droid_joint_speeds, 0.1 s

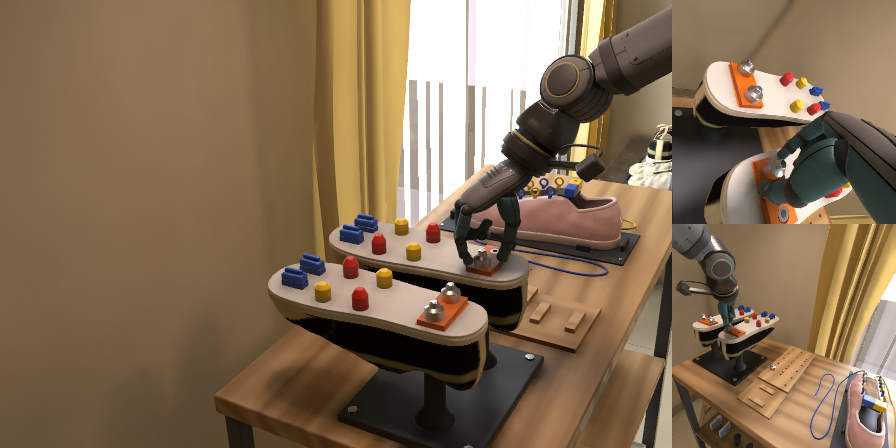R joints 10 7 14 116 35 31 -60, 479 93 179, -1 -1 -100, 80 60 -2, 16, tips 13 19 105, 13 60 105, 6 36 62. Torso joints 583. Base. Camera 169 875 612, 50 -76 -42, -85 -53 -6

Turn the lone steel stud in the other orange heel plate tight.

[0.13, 0.76, 0.13, -0.97, -0.42, 1.39, -1.39, 0.80, 0.000, 0.000, 0.000, 0.000, 0.000, 0.000, 0.000, 0.000, 0.000, 0.000, 0.000, 0.000, 0.00]
